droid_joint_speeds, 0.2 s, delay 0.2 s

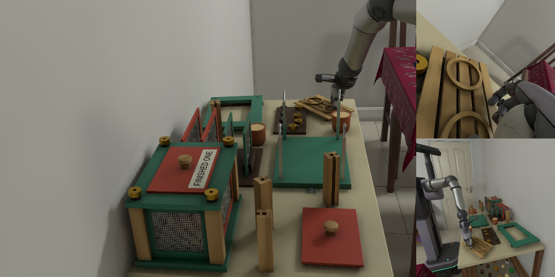R joints 104 32 -34 75 -55 0 117, 405 -605 17, 18 0 -98, -1 -100 0, 30, tips 12 10 91, 13 69 91, 5 37 62, -8 34 55. Torso joints 780. Base. Camera 493 913 661, 20 -88 -44, -98 -18 -9

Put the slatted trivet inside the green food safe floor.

[0.31, 0.00, -0.07, 0.17, -0.06, -0.07, -0.12, 0.62, 0.000, 0.000, 0.000, 0.000, 0.000, 0.000, 0.000, 0.000, 0.000, 0.000, 0.000, 0.000, 0.000, 0.000, 0.000, 0.00]
